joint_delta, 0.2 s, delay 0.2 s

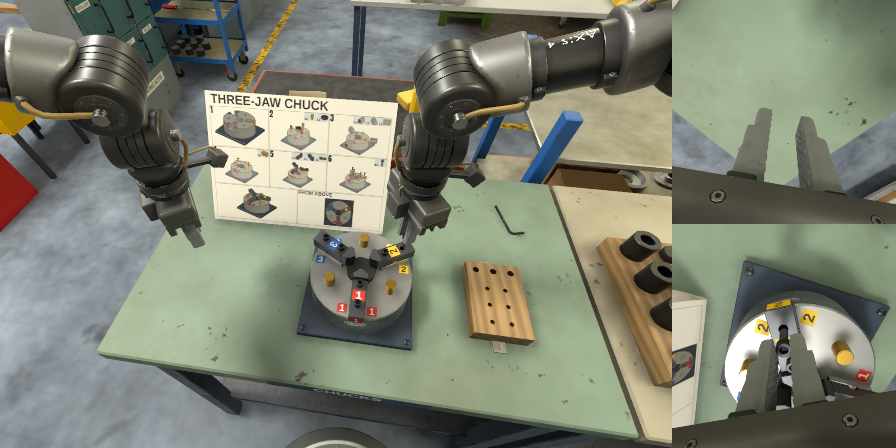R joints 106 17 -114 109 -67 8 69, 484 -132 165, 0 0 -100, -93 -37 0, 12. L joints 112 33 -123 115 -64 9 -75, 479 250 172, 0 0 -100, -90 -44 0, 22. Torso joints 838. Base. Camera 126 0 647, 62 0 -78, -1 -100 0

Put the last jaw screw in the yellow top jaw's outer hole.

R475496491490508477494488 B500500500
